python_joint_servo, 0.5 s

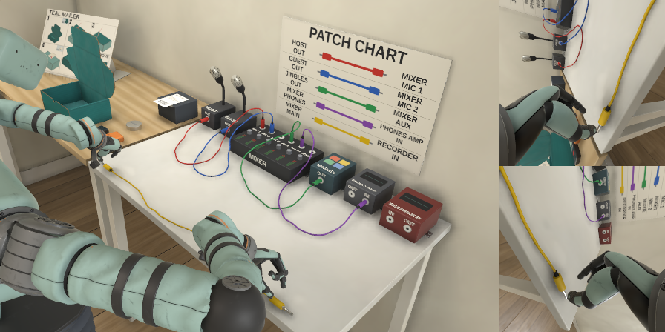R joints 67 84 -71 127 60 -99 91, 496 -370 828, 1 -55 -83, 100 1 0, 16, tips 12 20 104, 13 59 105, 5 37 62. L joints 49 76 -48 126 63 -112 88, 494 360 828, -1 56 -83, -100 -2 0, 15, tips 13 -20 104, 13 -59 105, 6 -37 62. Torso joints 163. Base. Camera -25 -795 1554, 60 60 -53, 72 -69 3
right.servo_j([1.163, 1.465, -1.244, 2.212, 1.048, -1.729, 1.582])
right.gripper.move(0.016)
right.move_thumb(0.012, 0.020, 0.104)
right.move_index(0.013, 0.059, 0.105)
right.move_middle(0.005, 0.037, 0.062)
left.servo_j([0.857, 1.327, -0.843, 2.207, 1.096, -1.956, 1.532])
left.gripper.move(0.015)
left.move_thumb(0.013, -0.020, 0.104)
left.move_index(0.013, -0.059, 0.105)
left.move_middle(0.006, -0.037, 0.062)
torso.move(0.163)
base.move(0.000, 0.000, 0.000)

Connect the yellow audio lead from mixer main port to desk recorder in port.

right.servo_j([1.099, 1.412, -1.271, 2.165, 0.939, -1.687, 1.596])
right.move_thumb(0.012, 0.019, 0.104)
left.servo_j([0.803, 1.279, -0.884, 2.167, 0.963, -1.893, 1.525])
left.gripper.move(0.016)
left.move_thumb(0.013, -0.019, 0.104)
